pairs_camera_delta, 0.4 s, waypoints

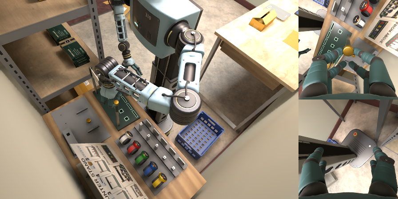R -126 -180 1415, 23 88 41, -91 5 40, 112, tips 19 -66 131, 19 66 131, -19 66 131, -19 -66 131. L -169 5 862, -9 52 85, -38 77 -51, 21, tips 19 18 131, 19 -19 131, -19 -12 129, -19 8 129. Base. Camera 1880, 9 -52 -85

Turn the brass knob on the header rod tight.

R: position x=+0 y=+0 z=+0 rotation rx=+0.1 ry=-0.1 rz=+0.1 thumb thumb_x=+0 thumb_y=+0 thumb_z=+0 index index_x=+0 index_y=+0 index_z=+0 middle middle_x=+0 middle_y=+0 middle_z=+0 ring ring_x=+0 ring_y=+0 ring_z=+0 | L: position x=+16 y=-9 z=+8 rotation rx=-5.3 ry=+32.6 rz=+52.7 grip=-16 thumb thumb_x=+0 thumb_y=-11 thumb_z=-4 index index_x=+0 index_y=+17 index_z=-6 middle middle_x=+0 middle_y=+8 middle_z=-3 ring ring_x=+0 ring_y=-7 ring_z=-3 | base forward=+0 left=+0 turn_left=+0.0
